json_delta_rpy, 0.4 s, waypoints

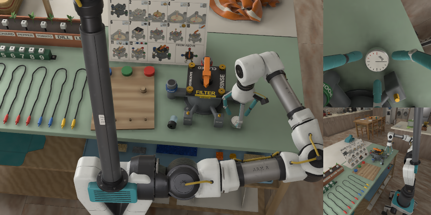R 448 -415 61, 0 0 -100, -44 90 0, 58, tips 0 -36 199, 30 18 199, -30 18 200. Base. Camera -455 -190 1411, 57 4 -82, 4 -100 -2

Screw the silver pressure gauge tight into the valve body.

{"arm": {"position": {"x": 0.7, "y": 1.0, "z": -29.7}, "thumb": {"thumb_x": 0.0, "thumb_y": -0.5, "thumb_z": -0.1}, "index": {"index_x": -0.5, "index_y": 0.5, "index_z": 0.1}, "middle": {"middle_x": 0.5, "middle_y": 0.3, "middle_z": -0.7}}, "base": {"forward": 0.0, "left": -0.1, "turn_left": 0.0}}
